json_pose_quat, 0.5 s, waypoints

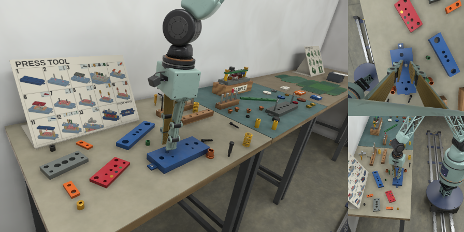R 707 41 919, 1 0 -100, 76 -66 1, 24. Base. Camera 491 623 1292, 31 -85 -42, -92 -38 10
{"arm": {"position": [0.707, 0.041, 0.919], "rotation": [0.004, 0.910, 0.415, 0.004], "gripper": 0.024}, "base": [0.000, 0.000, 0.000]}

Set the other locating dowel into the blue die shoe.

{"arm": {"position": [0.724, -0.017, 0.966], "rotation": [0.000, 0.910, 0.415, 0.002], "gripper": 0.028}}
